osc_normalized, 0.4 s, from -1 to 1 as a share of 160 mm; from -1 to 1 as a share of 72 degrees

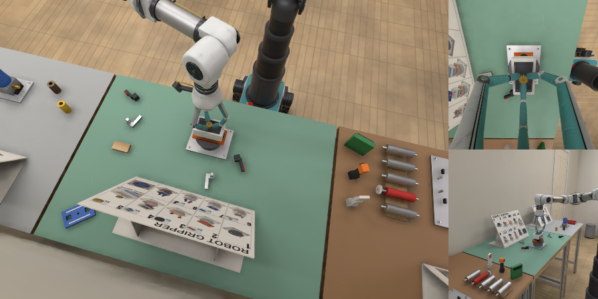R 548 -134 129, 0 0 -100, -88 47 0, 16, tips 0 -13 200, 13 8 199, -13 7 199. Base. Camera 924 12 875, -38 -9 -92, -29 96 2

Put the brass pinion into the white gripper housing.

[0.000, 0.001, -0.061, 0.000, 0.000, 0.000, 0.99, 0.000, 0.000, 0.000, 0.000, 0.000, 0.000, 0.000, 0.000, 0.000, 0.000, 0.000, 0.000]
